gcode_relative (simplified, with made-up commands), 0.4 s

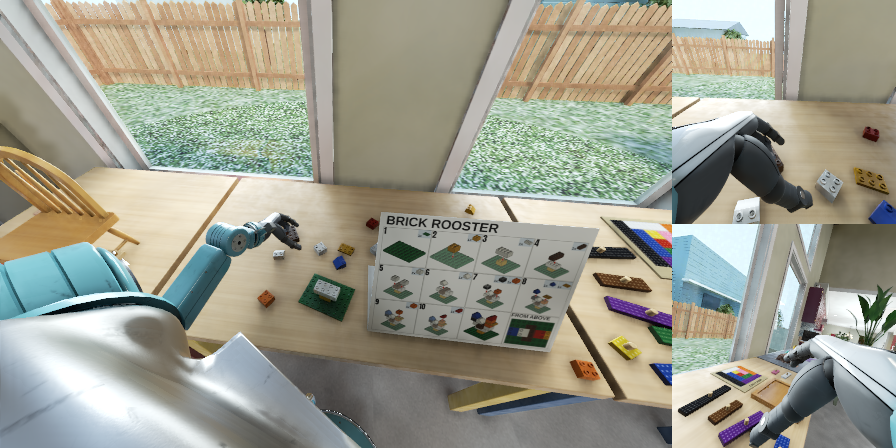R 615 -383 274, 70 2 -71, 52 -69 50, 96, tips 15 -12 123, 21 106 124, 4 106 125. L 451 412 66, 50 -46 -73, -68 -74 1, 53, tips 15 0 124, 15 -92 126, 6 -44 74. Base. Head 36 46. Camera 156 47 585, 56 41 -72, 59 -81 0

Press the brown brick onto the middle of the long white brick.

T2 G91 G1 X18.7 Y42.5 Z-15.2 A-1.7 B-1.8 C8.1 S52.8
